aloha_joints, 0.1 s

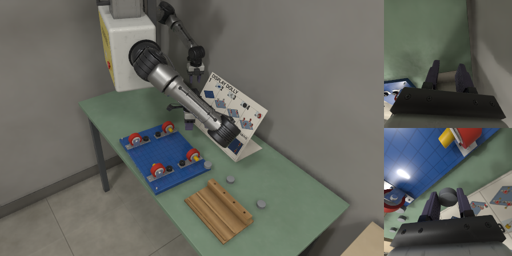R joints 49 42 -99 134 43 -86 -66, 252 -136 107, 0 0 -100, 30 95 0, 37. L joints 80 46 -113 115 70 -66 -26, 420 210 149, 0 0 -100, 98 -17 0, 36. Torso joints 484. Base. Camera -208 -1216 1052, 31 71 -63, 93 -36 6
[1.400, 0.809, -1.973, 2.010, 1.217, -1.159, -0.445, 0.38, 0.862, 0.728, -1.730, 2.332, 0.747, -1.506, -1.156, 0.39, 0.484, 0.000, 0.000, 0.000]

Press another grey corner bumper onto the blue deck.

[1.400, 0.809, -1.973, 2.010, 1.216, -1.158, -0.445, 0.38, 0.900, 0.529, -1.805, 2.319, 0.765, -1.573, -1.327, 0.00, 0.484, 0.000, 0.000, 0.000]
